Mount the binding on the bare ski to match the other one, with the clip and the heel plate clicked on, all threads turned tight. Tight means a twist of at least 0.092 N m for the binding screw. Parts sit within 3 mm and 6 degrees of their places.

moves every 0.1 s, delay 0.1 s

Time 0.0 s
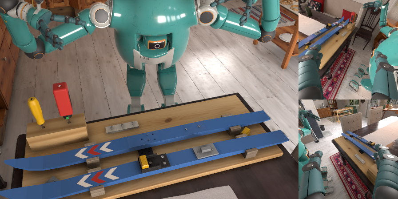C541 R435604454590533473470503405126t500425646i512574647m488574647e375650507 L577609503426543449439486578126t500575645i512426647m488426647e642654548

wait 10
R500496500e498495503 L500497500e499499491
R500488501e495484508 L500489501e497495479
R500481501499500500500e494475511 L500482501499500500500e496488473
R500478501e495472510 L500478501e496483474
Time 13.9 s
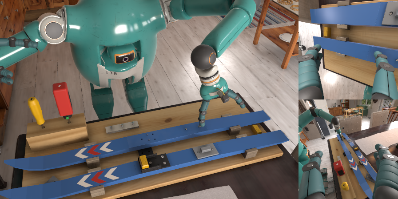C541 R418593395594533492491503400126t500425646i512574647m488574647e344635440 L561661414537593498411535471126t500575645i512426647m488426647e583589473

hold
hold
hold
L507491507e504489510
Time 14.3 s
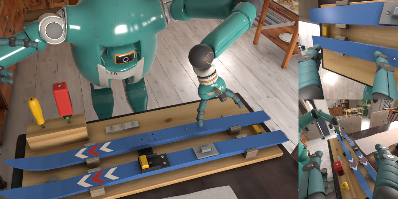C541 R418593395594533492491502400126t500425646i512574647m488574647e344635439 L559660414537593497411534470126t500575645i512426647m488426647e584592472

L515482514e508480520
L520476519e510479526
L521476520
L520477518
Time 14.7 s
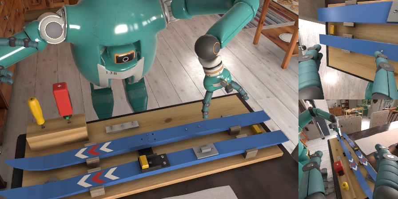C541 R418593395594533492491503400126t500425646i512574647m488574647e344635439 L565654419537593497411534470126t500575645i512426647m488426647e587586480

L516481515
L509490509
hold
hold
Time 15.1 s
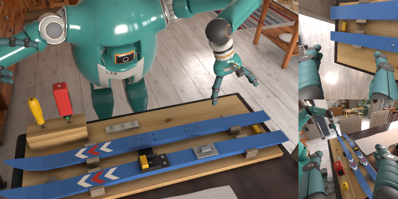C541 R418593395594533492491503400126t500425646i512574647m488574647e344635439 L571646425537593497411534470126t500575645i512426647m488426647e591583489

L500500499
hold
hold
L501499501500499500500
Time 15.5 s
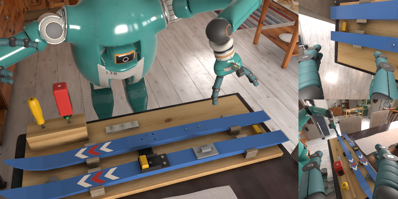C541 R418593395594533492491503400126t500425646i512574647m488574647e344635439 L572646425537593497411534470126t500575645i512426647m488426647e591583489

L504497502499498500500
L507496502499498499500
L508495503499497499500
L510494504499496499500
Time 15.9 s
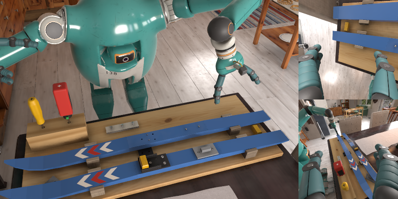C541 R418593395594533492491503400126t500425646i512574647m488574647e344635439 L573645426537593497412534468126t500575645i512426647m488426647e592583490

L512493505498496499500e502495510
L513492506498495499500e502493512
L514492508498494499500e502494512
L516492509498494499500e503495514
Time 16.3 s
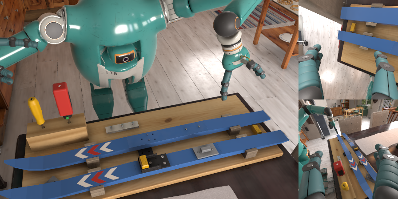C541 R418593395594533492491503400126t500425646i512574647m488574647e344635439 L579641428539592497415535460126t500575645i512426647m488426647e593581494

L517491510498494499500e504497516
L518492511498493499500e504498516
L518492512497492500500e504499517
L518493513497491501500e505500519
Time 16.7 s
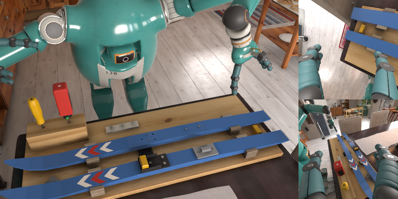C541 R418593395594533492491503400126t500425646i512574647m488574647e344635439 L587638433540592498420534451126t500575645i512426647m488426647e595580501

L518495515497491501500e505502519
L517496515497491502500e505503520
L516498515497491503500e506507520
L514501514497491504500e507510520
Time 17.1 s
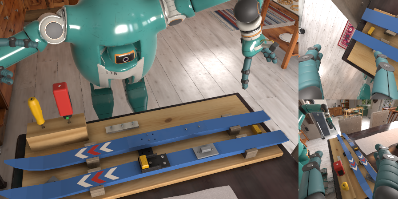C541 R418593395594533492491503400126t500425646i512574647m488574647e344635439 L594636438538592499426530440126t500575645i512426647m488426647e597581509

L512504514497491505500e507512518
L510506513497492506500e507514517
L508508511497492507500e507517516
L505511509497493508500e508518513
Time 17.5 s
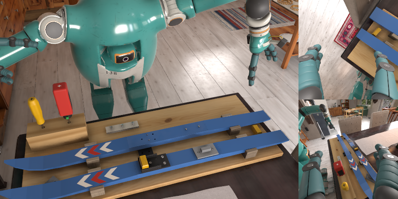C541 R418593395594533492491503400126t500425646i512574647m488574647e344635440 L599637445529596499433519428126t500575645i512426647m488426647e600586517

L501514507497494509500e507521510
L496517503497495510500e508526507
L492519501498496510500e507527502
L488518497498497511500e506527498
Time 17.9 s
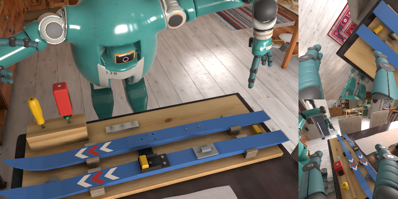C541 R418593395594533492491502400126t500425646i512574647m488574647e344635439 L599644447516599496438507422126t500575645i512426647m488426647e603596522

L484518493499499511500e506528494
L479518490499501511500e505528490
L475518487499502511500e504526485
L471517484500503511500e502526481
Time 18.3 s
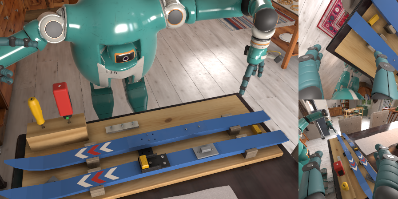C541 R418593395594533492491502400126t500425646i512574647m488574647e344634440 L590652444499600495439495421126t500575645i512426647m488426647e606608519

L468513482500505510500e501524477
L464510481500506509500e499521473
L461508481501507508500e497518469
L459507481501508507500e496514468
